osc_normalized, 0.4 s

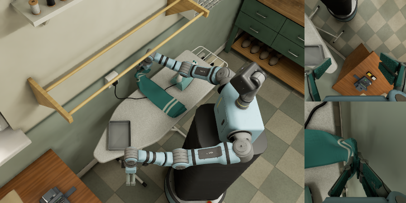R 482 -547 997, 23 -24 -94, 67 -67 33, 5. L 553 212 1085, 0 0 -100, 0 100 0, 120. Camera 568 733 2571, -8 -54 -84, -100 4 7

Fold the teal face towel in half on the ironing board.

[-0.007, 0.006, -0.354, -0.112, -0.115, -0.004, 1.00, 0.000, 0.000, 0.000, 0.000, 0.000, 0.000, -1.00]
